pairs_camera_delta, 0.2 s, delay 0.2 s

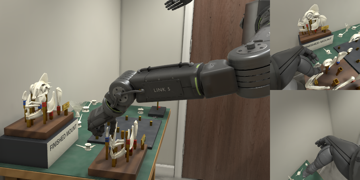R 170 -410 1478, -81 56 -19, -30 -11 95, 81, tips 13 -10 103, 18 89 104, 3 90 105, -11 90 102, -24 88 86. L -84 119 901, 16 74 65, 98 -3 -21, 19, tips 12 -24 104, 20 -55 105, 5 -54 105, -8 -34 54, -18 -32 49. Base. Camera 424, 3 -97 -22

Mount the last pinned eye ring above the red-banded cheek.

R: position x=+0 y=+0 z=+0 rotation rx=+0.0 ry=+0.0 rz=+0.1 | L: position x=+1 y=-23 z=-5 grip=+1 thumb thumb_x=+0 thumb_y=+1 thumb_z=+1 index index_x=+0 index_y=+0 index_z=+0 middle middle_x=+0 middle_y=+0 middle_z=+0 ring ring_x=+0 ring_y=+1 ring_z=+2 little little_x=+0 little_y=-1 little_z=+1
